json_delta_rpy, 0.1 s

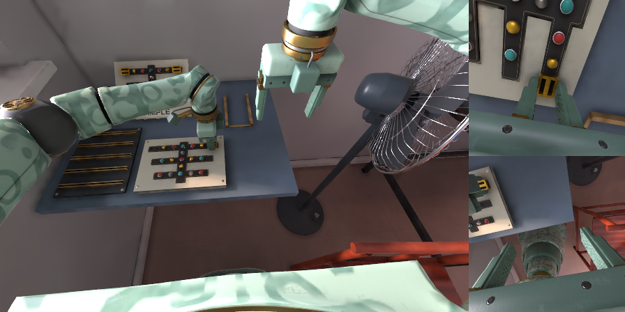R 419 -127 243, 0 0 -100, 0 -100 0, 90. L 521 39 27, 0 -2 -100, 100 -2 0, 24. Base. Camera 145 -5 505, 55 -4 -83, -8 -100 0

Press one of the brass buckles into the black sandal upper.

{"left": {"position": {"x": 0.1, "y": 0.4, "z": -0.6}, "grip": 0.11}}
